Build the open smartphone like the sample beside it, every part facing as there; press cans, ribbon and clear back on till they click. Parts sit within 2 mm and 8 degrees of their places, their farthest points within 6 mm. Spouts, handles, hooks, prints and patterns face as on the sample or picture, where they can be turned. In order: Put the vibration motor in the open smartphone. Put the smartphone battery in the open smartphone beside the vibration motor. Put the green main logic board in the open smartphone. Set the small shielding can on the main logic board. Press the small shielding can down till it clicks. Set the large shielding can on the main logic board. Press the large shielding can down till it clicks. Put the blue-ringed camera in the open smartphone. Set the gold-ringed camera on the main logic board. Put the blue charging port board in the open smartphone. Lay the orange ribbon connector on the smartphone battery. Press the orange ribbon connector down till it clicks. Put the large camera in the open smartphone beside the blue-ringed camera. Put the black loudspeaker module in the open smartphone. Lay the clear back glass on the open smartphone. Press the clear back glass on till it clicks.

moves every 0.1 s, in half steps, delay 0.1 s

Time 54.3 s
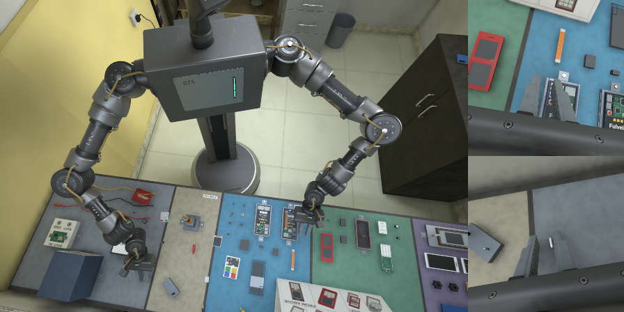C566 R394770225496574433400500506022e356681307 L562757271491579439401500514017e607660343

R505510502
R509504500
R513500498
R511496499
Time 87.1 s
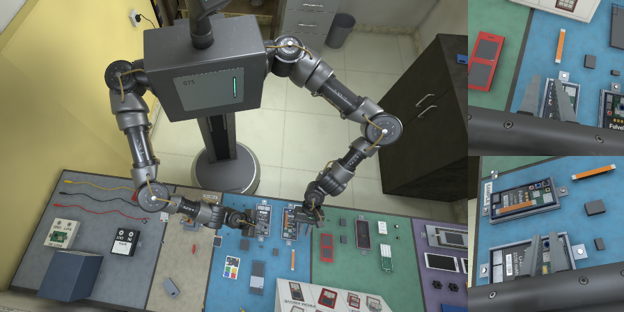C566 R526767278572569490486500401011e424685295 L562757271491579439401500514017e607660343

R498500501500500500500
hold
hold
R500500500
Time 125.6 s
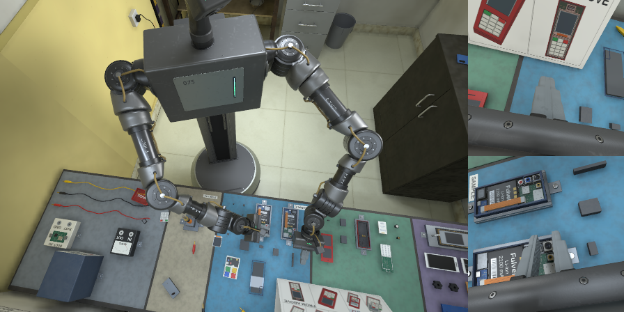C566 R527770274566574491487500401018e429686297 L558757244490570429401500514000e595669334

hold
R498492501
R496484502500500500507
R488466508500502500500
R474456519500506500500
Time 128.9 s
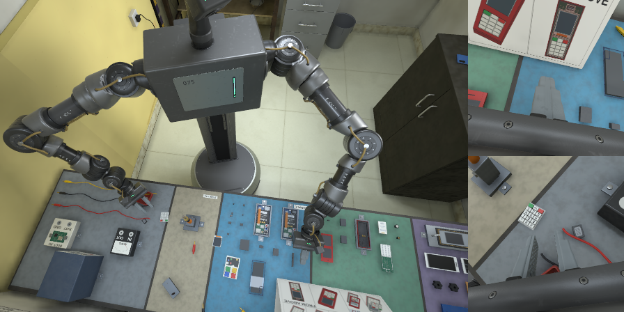C566 R389764298543579456428500431025e320661341 L558757244490570429401500514000e595669334

R500500500
hold
hold
hold
R493510481500498500500
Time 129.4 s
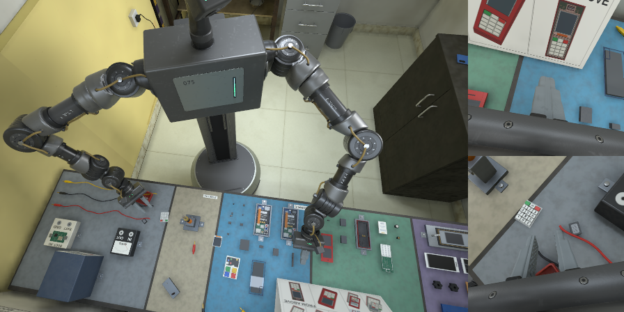C566 R389764298543579455428500431025e320661342 L558757244490570429401500514000e595669334

R485520463500496500500
R479528450500494500500
R479528452501494502500
R483528459
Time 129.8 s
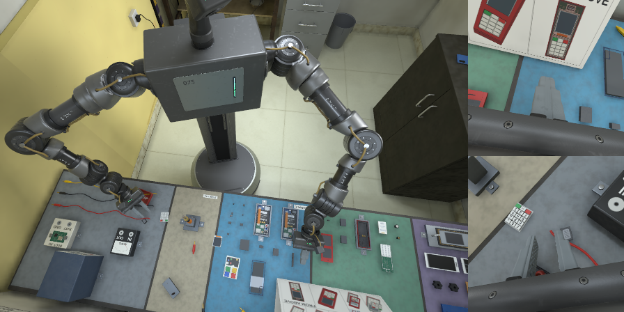C566 R386768292544579456429500429025e321662339 L558757244490570429401500514000e595669334

R488526470500496500500
R492522484
R496516491
hold
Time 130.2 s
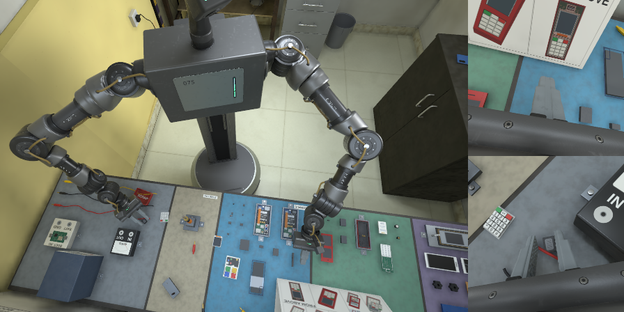C566 R384773286545579458431500427025e324665335 L558757244490570429401500514000e595669334

R500502500
hold
R498500501498500501497
R500500500
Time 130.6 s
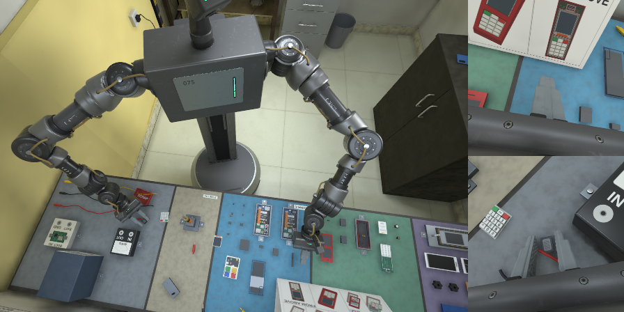C566 R384774285545579458431500427025e324666335 L558757244490570429401500514000e595669334

hold
R500500500500500500497
hold
R500500500500500500497
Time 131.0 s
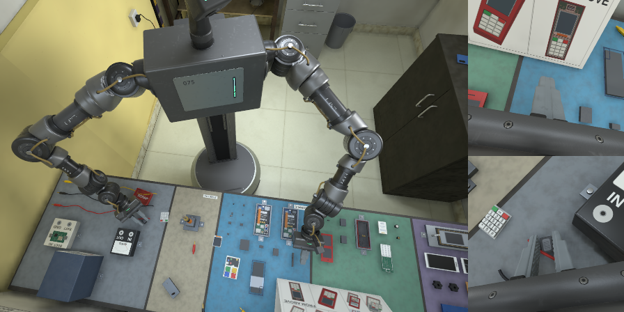C566 R384774285545579457431500427019e324666335 L558757244490570429401500514000e595669334

hold
R500498500500500500497
hold
hold
R500500500500500500496
R500500500500500500509
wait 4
R501494502
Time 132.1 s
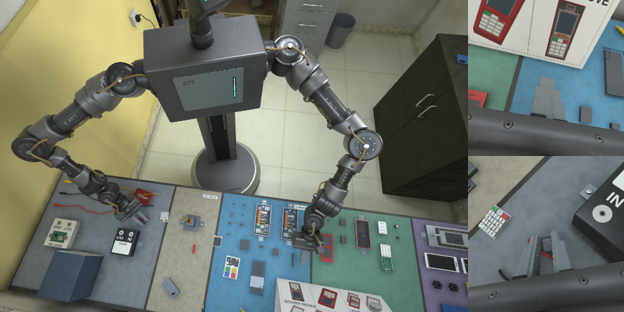C566 R383774285545579457431500427016e324666335 L558757244490570429401500514000e595669334

R503484501
R513466505500498500500
R531454509500496500500
R566458522502490499500
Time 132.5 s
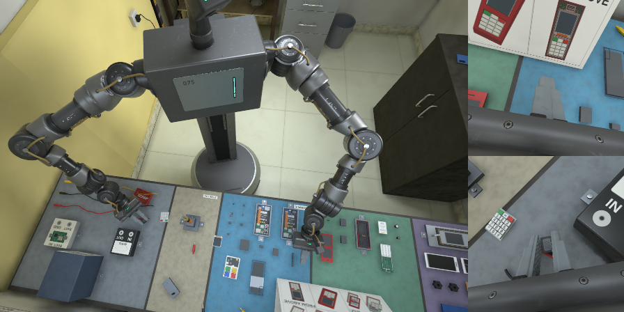C566 R385770286545579458432500427016e323664336 L558757244490570429401500514000e595669334

R596470529502488499500
R615482536500486500500e526520461
R617490535500486500500
R617492535500484500500
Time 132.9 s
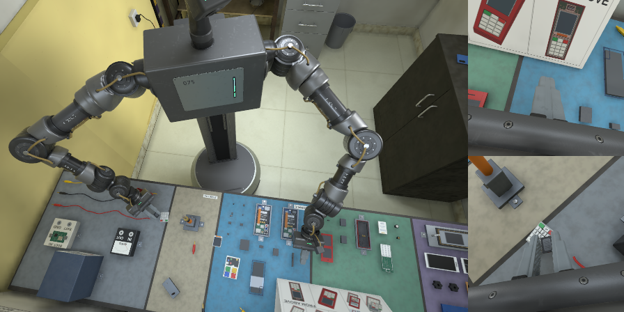C566 R404764292548579462438500422016e325665333 L558757244490570429401500514000e595669334

R618494539500484500500
R618492539500486500500
R617492537500486500500
R617492535500486500500e570542442
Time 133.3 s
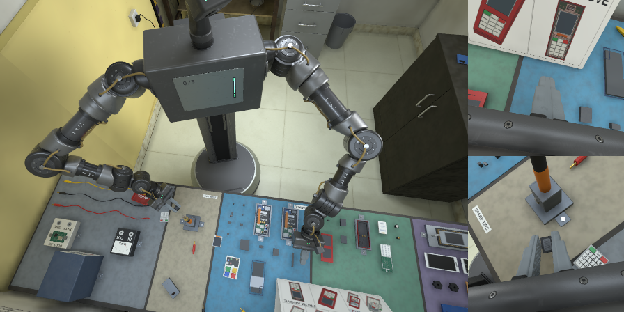C566 R427763299552579467446500416016e334673323 L558757244490570429401500514000e595669334

R616494533500486500500
R619494525500486500500
R620496518500486500500
R619498507500486500500
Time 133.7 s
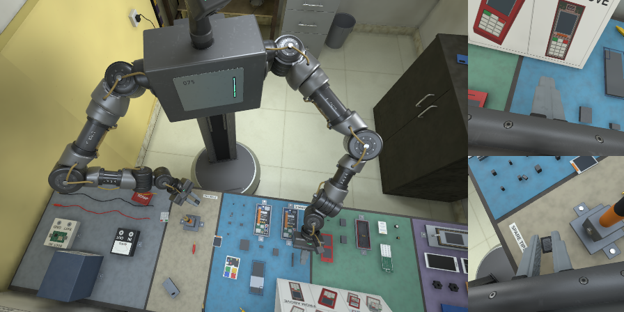C566 R450762306555579472455499411016e349681312 L558757244490570429401500514000e595669334

R620500500500484500500e616516436
R623502492500484500500
R621504489500486500500
R620504487500486500500
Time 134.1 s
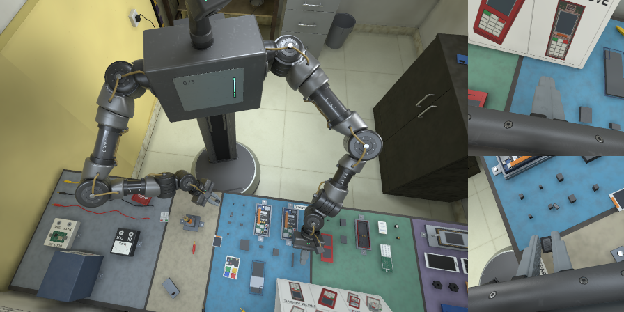C566 R474762306557579477464499407016e372686301 L558757244490570429401500514000e595669334

R618504488500486500500
R617502486500486500500
R620502487500486500500e620494482
R617502486500486500500
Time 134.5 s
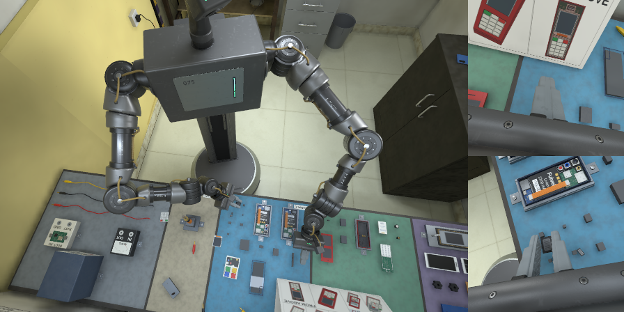C566 R498763303559579483473500404016e395687295 L558757244490570429401500514000e595669334

R616506489500486500500
R610508489500488500500
R594514493500490500500
R572518497500492500500
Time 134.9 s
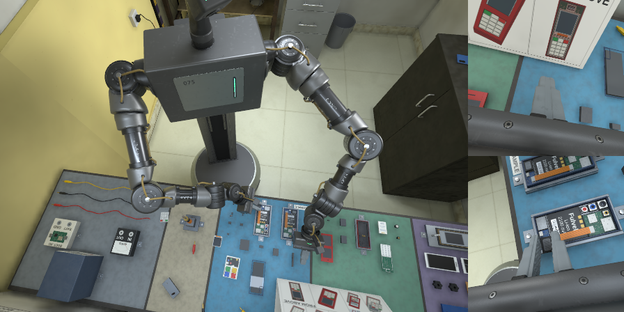C566 R521764301561579489482500402016e418686295 L558757244490570429401500514000e595669334

R548520499500494500500
R525512501500496500500
R507506501
hold
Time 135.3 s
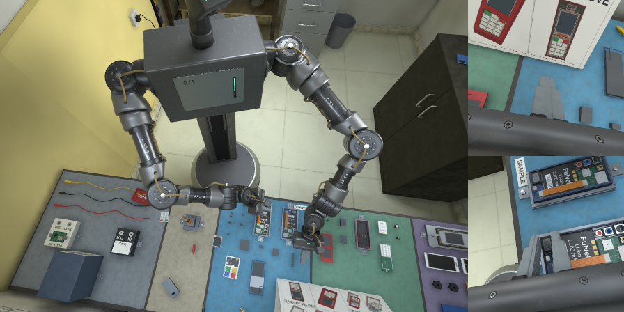C566 R530768301561579491486500401016e429688298 L558757244490570429401500514000e595669334

hold
hold
R500504500
R499510498
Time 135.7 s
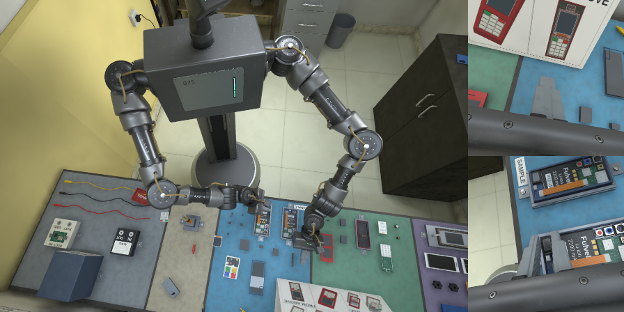C566 R529768301561579491486500401016e429688298 L558757244490570429401500514000e595669334

R499512498
R500510500
hold
R500504500500500500510
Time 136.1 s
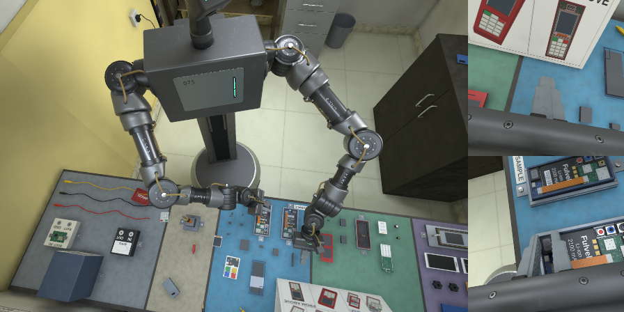C566 R529770301561579492486500401016e429689299 L558757244490570429401500514000e595669334

R500502500500500500504
hold
hold
hold
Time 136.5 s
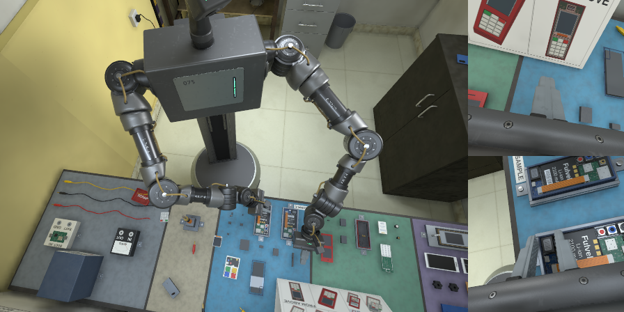C566 R529770301561579492486500401020e430689299 L558757244490570429401500514000e595669334

hold
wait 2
R500492500 L471500496500500500540
R497484499 L439502494500500500540
R489466501 L409502490500500500540
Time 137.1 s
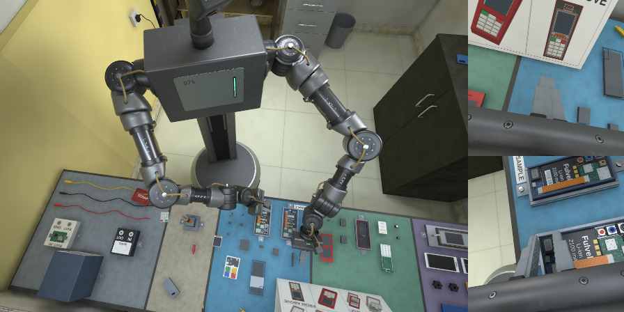C566 R530770301561579492486500401020e430689299 L555757243490570429401500514000e594669333

R475454503 L396504490500500500540
R449450509499500498500 L388508489500500500540e432518459
R423456515 L391510490498498501532e429520463
R403466520499500498500 L398514491
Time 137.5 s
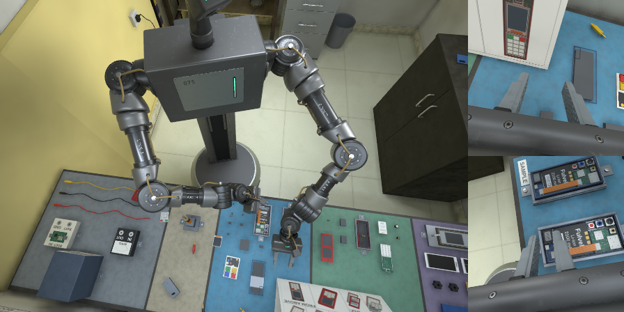C566 R523761302561579491486500401020e424685295 L535758241490570429401500514056e584672326

R397472521 L407518491
R397478521501498497500 L425522492
R397482521501498497500 L446524495
R400490519501500497500 L472518498
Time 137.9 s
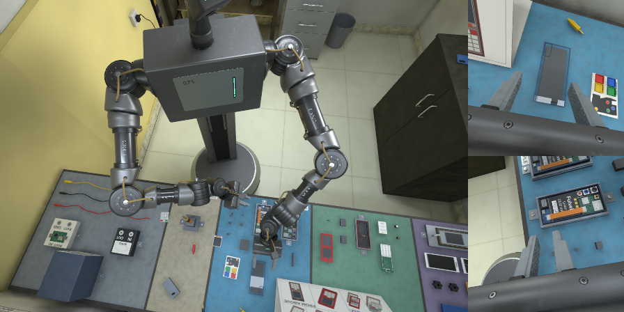C566 R502756306562578491486500401020e404682292 L518762239490569429401500513067e570677321

R409498519e407494514
R429508514499500498500e426502517 L501500502
R450516511e446506517
R474514506
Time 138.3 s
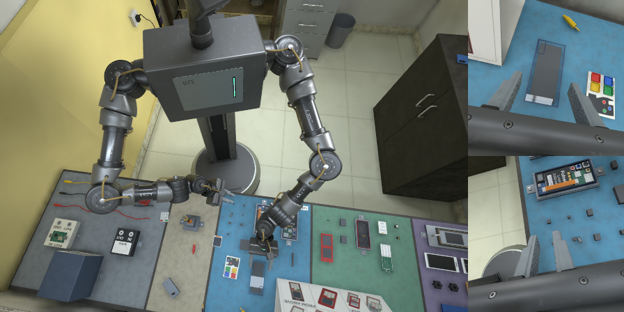C566 R486755309563577491486500401020e385681294 L515764239490569429401500513067e566679320

R492506502
R500502500
hold
hold
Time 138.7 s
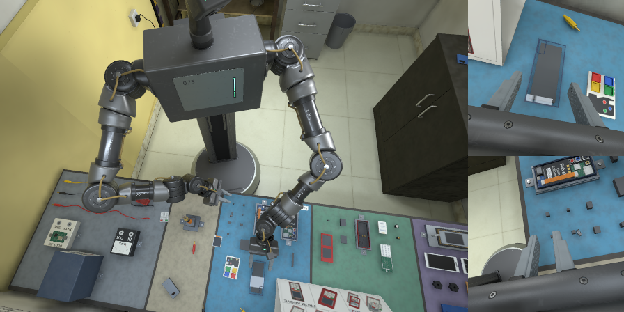C566 R484757309564577491486500401020e381682295 L516764238490569429401500513067e567679320

L497510484
L491520467
L488526457
L489526459
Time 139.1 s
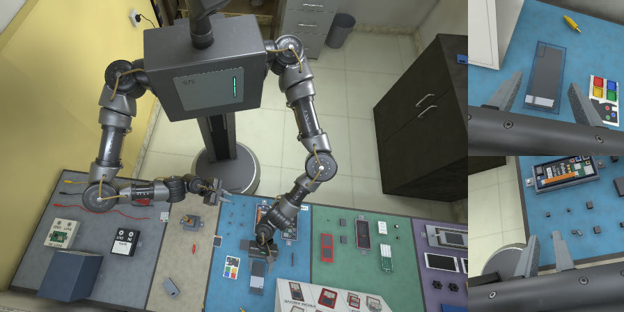C566 R484757309563577491486500401020e381682295 L515766234490569429401500514067e563681320

L493524466
L493522477
L498518486
L498514492
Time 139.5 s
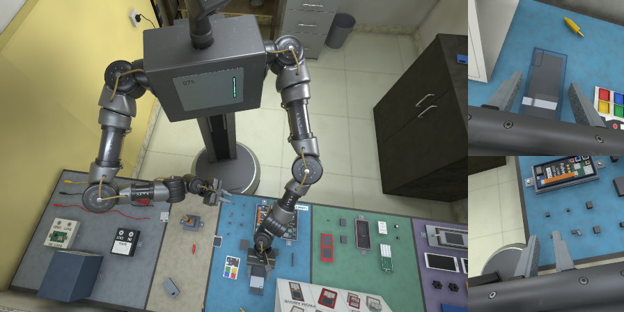C566 R484757309563577491486500401020e381682295 L513771228490569429401499513067e553685319

hold
hold
L500500500
L500500500500500500497
hold
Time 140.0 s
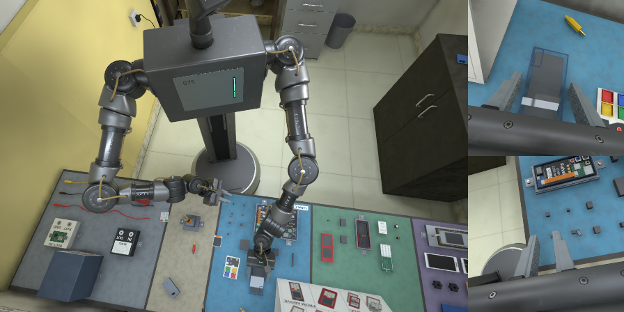C566 R484757309564577491486500401020e381682295 L513772227490569429401500513067e550686319

L500500500500500500497
hold
L500500500500500500497
hold
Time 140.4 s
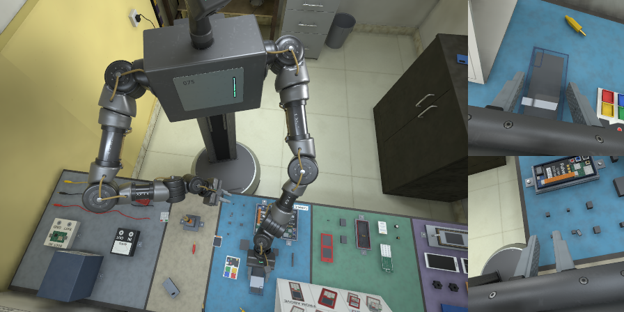C566 R484757309564577491486500401020e381682295 L513772227490569429401500513061e550686319

hold
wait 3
L501492502
L501484502
L503466510
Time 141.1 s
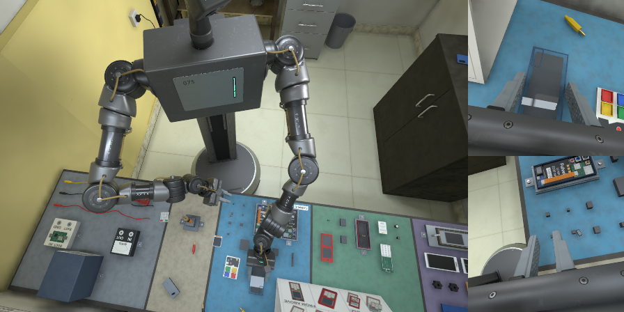C566 R484757309564577491486500401020e381682295 L513772227490569429401500513059e550686319

L504456527
L511458561
L514470591
L518484611e590482526
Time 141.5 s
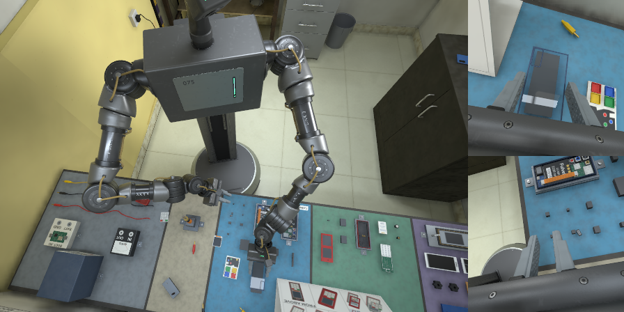C566 R483757309564577491486500401020e381682295 L514764235490569429401500513059e561681319

L517492614
L517500614
L517502614
L517506614
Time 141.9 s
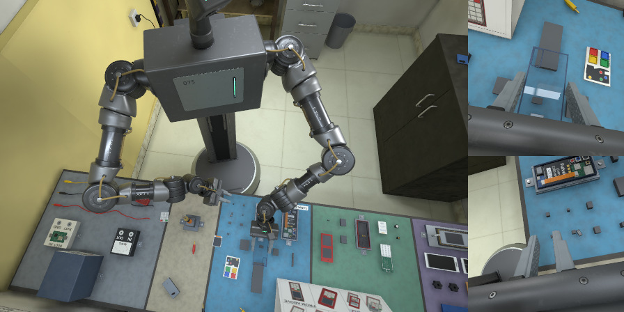C566 R484757309564577491486500401020e381682295 L518762257490569428401500513059e577678325

L517510614
L516514603e531508527
L514518589e525516528
L510522566e518530533
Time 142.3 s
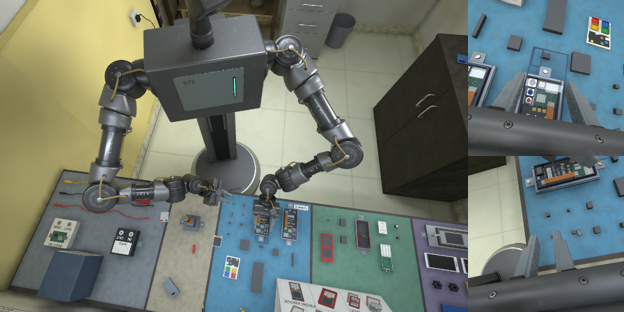C566 R484757309564577491486500401020e381682295 L521764279490569429401500513059e586680332

L506524546e513540536
L504516522e507526523
L502506508e502512508
Le500502500
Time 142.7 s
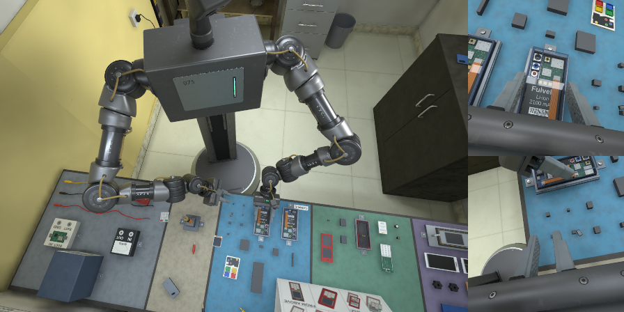C566 R484757309563577491486500401020e381682295 L522768287490569429401500513059e589685338

hold
hold
hold
L500504500
L497508499
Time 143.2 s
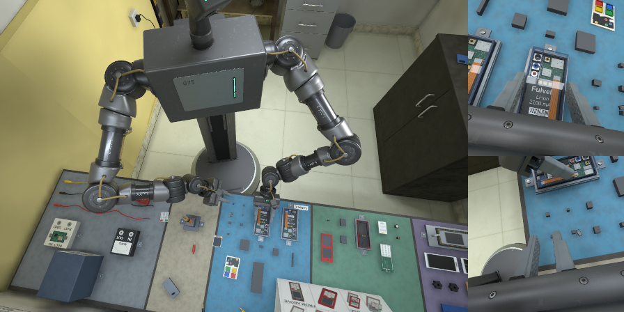C566 R484757309564577491486500401020e381682295 L522768287490569429401500513059e589686338

L497510499
L499508498
L500506500
L499504503500500500505
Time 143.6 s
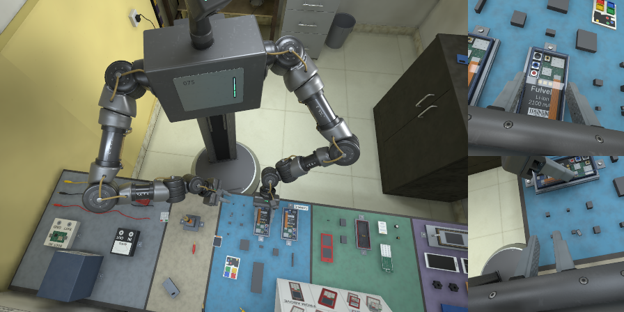C566 R484757309564577491486500401020e381682295 L521769287490569429401500513059e588687338

hold
hold
L500500500
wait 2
L500496500
